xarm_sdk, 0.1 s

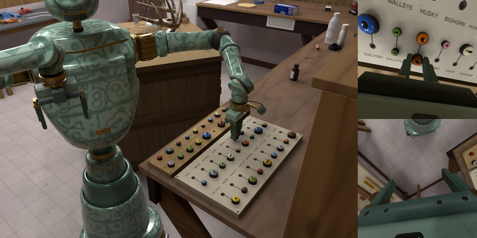R 324 -126 236, 0 0 -100, 0 100 0, 110. L 409 458 29, 0 -1 -100, 41 -91 1, 25. Base. Camera 1139 -138 699, -76 36 -54, 45 89 -3
right.set_servo_cartesian([324.3, -126.4, 236.2, 180.0, -0.1, -180.0])
right.set_gripper_position(850)
left.set_servo_cartesian([408.8, 458.2, 28.6, 179.4, 0.2, 24.2])
left.set_gripper_position(196)
base.move(0.0, 0.0, 0.0)

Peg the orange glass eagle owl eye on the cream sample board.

right.set_servo_cartesian([324.2, -126.3, 236.2, 180.0, 0.0, -180.0])
left.set_servo_cartesian([409.2, 458.4, 24.1, 179.4, 0.2, 24.2])
left.set_gripper_position(0)
base.move(0.1, -0.1, 0.0)
